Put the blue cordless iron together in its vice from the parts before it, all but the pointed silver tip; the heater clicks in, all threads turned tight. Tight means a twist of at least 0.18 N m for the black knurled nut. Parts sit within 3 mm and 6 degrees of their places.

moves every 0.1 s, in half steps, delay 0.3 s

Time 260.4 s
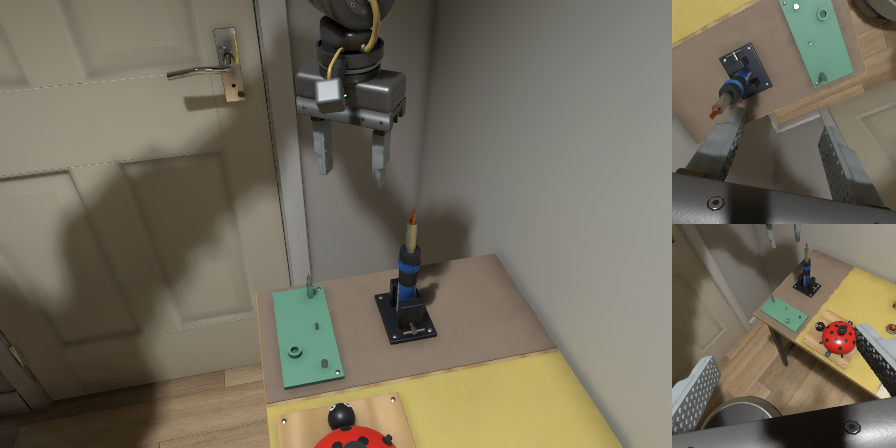C539 R437524286544564562584493447110e403494183 L501584370500600500411500545059e461493411

L499500502
hold
hold
hold
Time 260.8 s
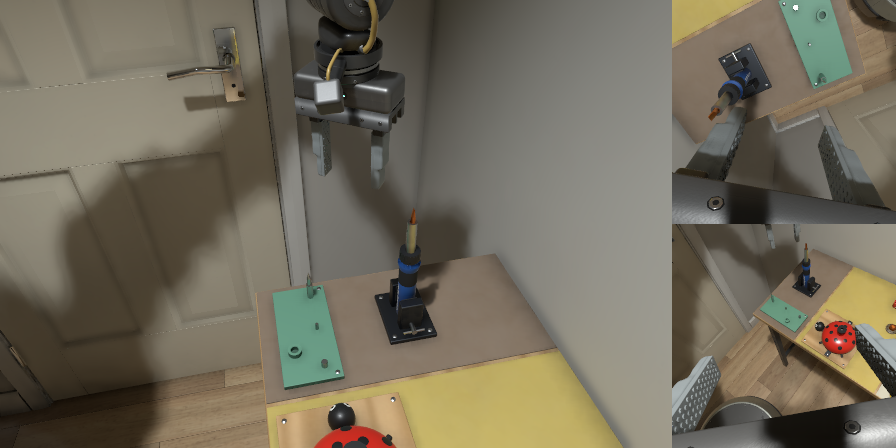C539 R437524286544564562584493447110e403494183 L501584370500600500410500545059e461493411

hold
hold
hold
hold
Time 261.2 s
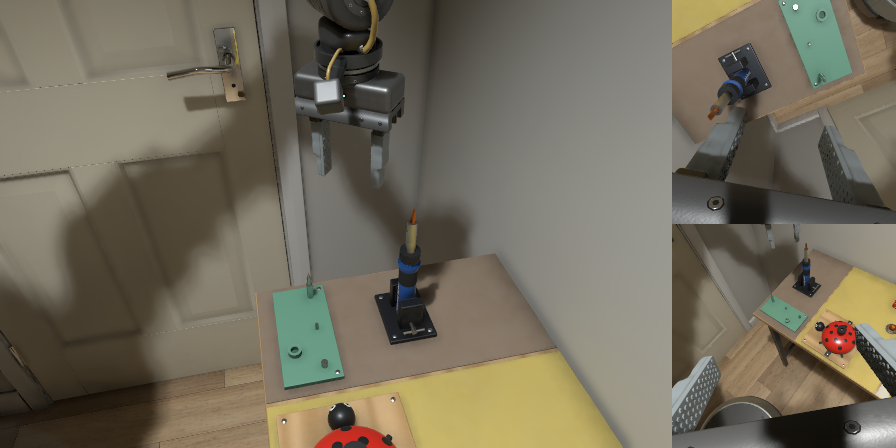C539 R437524286544564562584493447110e403494183 L501584370500600500410500545059e461493411

hold
hold
hold
hold
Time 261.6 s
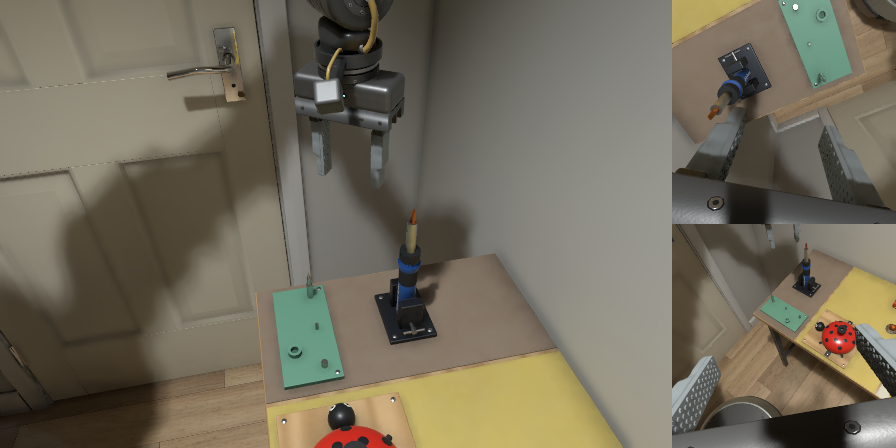C539 R437524286544564562584493447110e403494183 L501584370500600500411500545059e461493411

done
